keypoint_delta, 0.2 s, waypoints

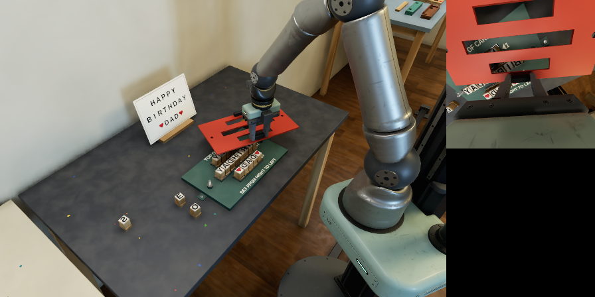R 117 703 835, 0 100 0, 91 0 43, 40. Base. Camera 786, 0 68 74, 100 0 0

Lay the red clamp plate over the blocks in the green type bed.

R491503451515500492484500504 B500500500
